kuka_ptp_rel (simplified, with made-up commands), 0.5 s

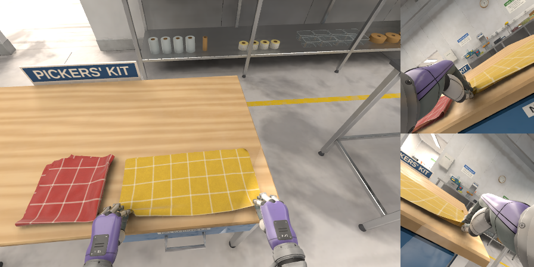R joints -20 40 -32 118 -88 -46 111, 286 -189 825, 64 -1 -77, 77 -1 64, 0, tips 16 37 124, 21 50 126, 7 49 125, -13 48 122. L joints -15 46 -39 117 -86 -50 113, 291 192 825, 64 -1 -77, -77 1 -64, 0, tips 15 -36 125, 21 -48 125, 5 -50 126, -13 -48 121. Torso joints 496. Base. Head -5 52. Camera 124 -6 1382, 61 -5 -79, -9 -100 0

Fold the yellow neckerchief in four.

R: GRIP(26.3)
R: SET_thumb({thumb_x -3.7, thumb_y -39.5, thumb_z 14.3})
R: SET_index({index_x 1.6, index_y 33.2, index_z 8.1})
R: SET_middle({middle_x -0.7, middle_y 23.4, middle_z 4.4})
R: SET_ring({ring_x 0.0, ring_y 14.5, ring_z -0.2})
L: PTP_REL {A1 -0.09, A2 0.07, A3 0.07, A4 0.22, A5 0.12, A6 -0.01, A7 -0.17}
L: GRIP(26.6)
L: SET_thumb({thumb_x -2.9, thumb_y 39.5, thumb_z 13.8})
L: SET_index({index_x 2.1, index_y -32.9, index_z 7.1})
L: SET_middle({middle_x -0.3, middle_y -23.4, middle_z 4.5})
L: SET_ring({ring_x 0.5, ring_y -15.0, ring_z -0.4})
